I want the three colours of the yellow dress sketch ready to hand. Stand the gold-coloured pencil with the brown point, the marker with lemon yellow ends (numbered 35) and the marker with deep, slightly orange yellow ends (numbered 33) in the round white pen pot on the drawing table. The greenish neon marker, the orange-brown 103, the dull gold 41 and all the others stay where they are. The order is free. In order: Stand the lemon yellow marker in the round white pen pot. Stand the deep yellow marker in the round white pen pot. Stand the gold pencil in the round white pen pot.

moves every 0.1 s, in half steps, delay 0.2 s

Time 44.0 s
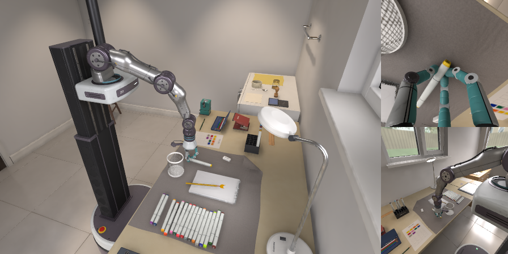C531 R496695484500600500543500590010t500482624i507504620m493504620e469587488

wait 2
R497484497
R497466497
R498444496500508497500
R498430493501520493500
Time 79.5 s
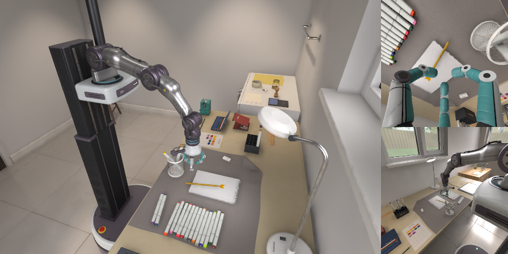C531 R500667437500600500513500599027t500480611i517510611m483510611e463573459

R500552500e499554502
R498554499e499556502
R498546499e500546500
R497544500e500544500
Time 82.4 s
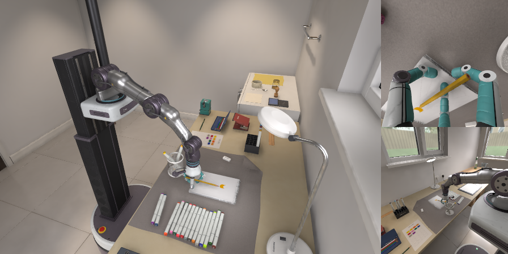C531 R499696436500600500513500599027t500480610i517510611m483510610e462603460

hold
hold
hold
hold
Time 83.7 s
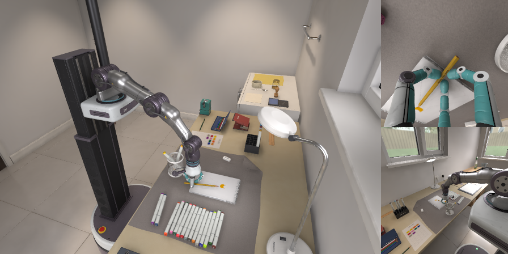C531 R499695436500600500513500599011t500488611i510506611m489506611e462602460

Rt500501497i496498496m503498496
hold
Rt500504499i495497498m504498498
hold
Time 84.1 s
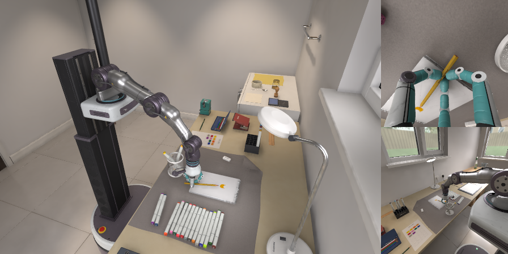C531 R499695436500600500513500599008t500488610i508505610m491505610e462602460

hold
Rt500504498
R498498499
R498490499e500488500
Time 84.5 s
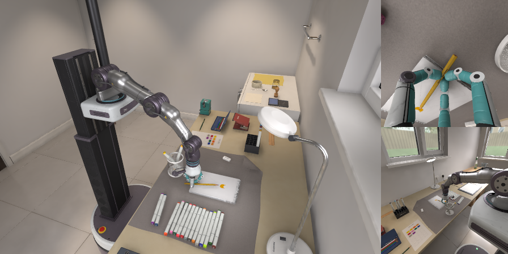C531 R499695436500600500513500599006t500488611i507504611m492504610e462602460

R497476500e501472498
R497460500e503454500
R500456500e500456500
R497460500e500460500
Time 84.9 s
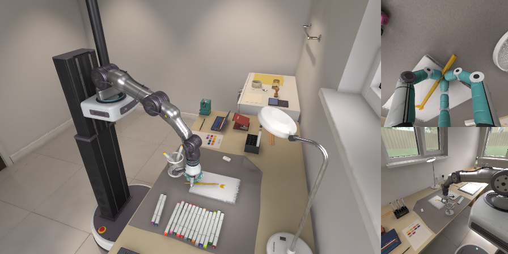C531 R499692436500600500513500599006t500488611i507504611m492504610e462596459

R497464500e500464500
R498466499e497468500
R498466499e499468502
R497468500e497468500
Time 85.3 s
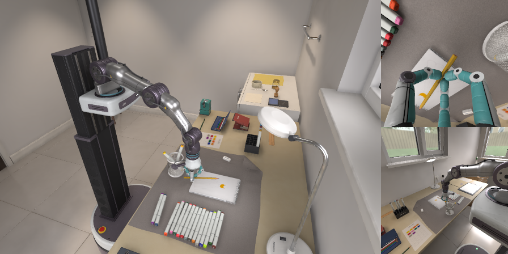C531 R499683436500600500513500599006t500488611i507504611m492504610e463588459

R497466500e500466500
R498466499e499466502
R498468499e497470500
R497474500e497480503
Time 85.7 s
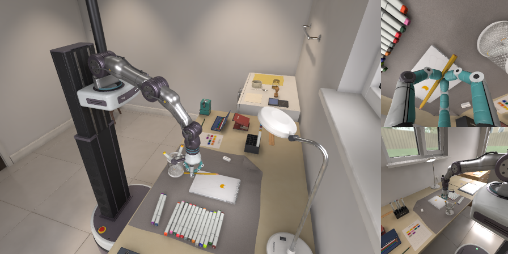C531 R499676436500600500513500599006t500488611i507504611m492504610e463581459

Re493492502
hold
hold
hold
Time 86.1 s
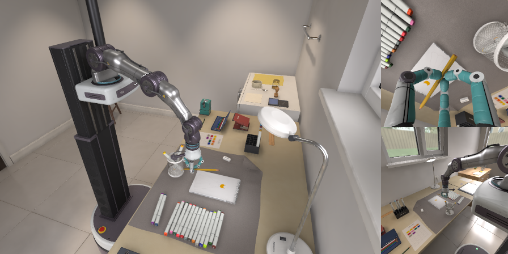C531 R499672436500600500513500599006t500488611i507504611m492504610e462579460

hold
R498484499
R498470499498502499500
R497454500498510496500
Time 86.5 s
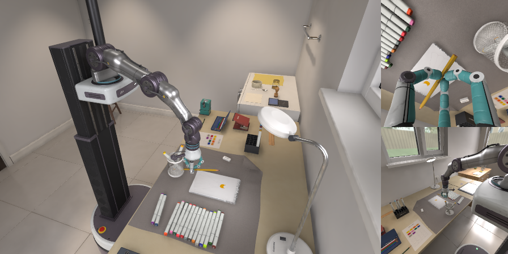C531 R499672436500600500513500599006t500488611i507504611m492504610e462577459

R493446502497522495500
R490450502495546488500
R490462502494572479500
R490472502496586473500
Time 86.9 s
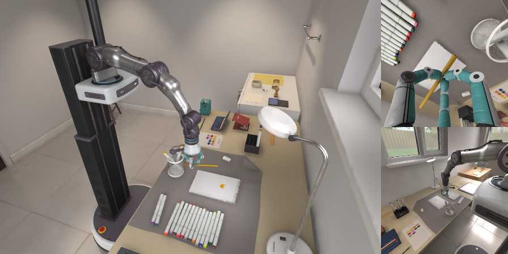C531 R499661437505600497530502595006t500488611i507504611m492504610e464562458

R489474504499590470500
R489476504504592467500
R489476504507592464500
R489476504511590462500
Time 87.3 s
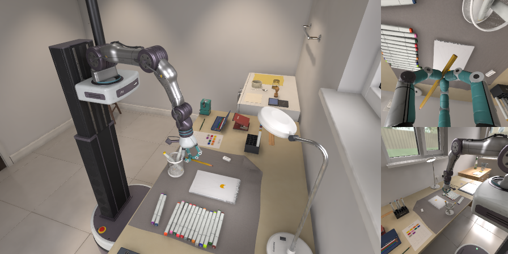C531 R497656437521597487581490557006t500488611i507504611m492504610e463550459

R488476505515588458500
R488478505517586454500
R488478505521584453500
R486478507526582451500
